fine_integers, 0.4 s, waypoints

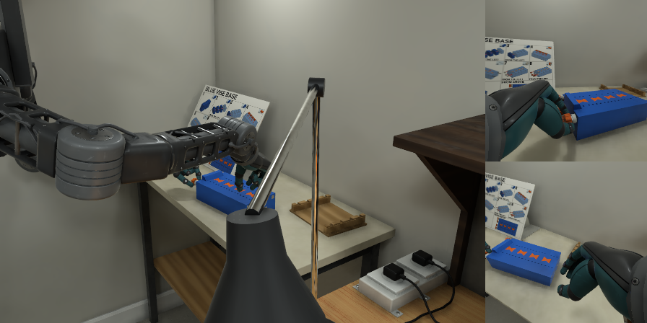R 609 -184 144, -14 35 -93, 93 36 0, 20, tips 15 29 124, 24 64 125, 6 64 125, -10 40 66. L 533 103 55, 49 -48 -73, -86 -39 -33, 8, tips 15 -30 124, 16 -61 125, 6 -44 70, -10 -41 62. Base. Camera 271 -1178 595, 29 89 -34, 95 -31 0
60918,-18404,14420,-15839,-23152,-3089,2043,1504,2892,12401,2370,6437,12487,642,6434,12485,-1016,4025,6581,53254,10345,5468,22796,-16764,11124,764,1490,-2993,12415,1550,-6115,12503,604,-4399,7048,-981,-4062,6177,0,0,0

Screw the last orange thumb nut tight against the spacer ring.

60934,-18409,14427,-15844,-23156,-3090,2141,1507,2932,12430,2387,6453,12496,637,6499,12522,-1014,4020,6515,53143,10225,5436,22858,-18761,13909,805,1505,-2885,12418,1549,-6260,12484,608,-4406,7105,-980,-4061,6231,13,-25,1
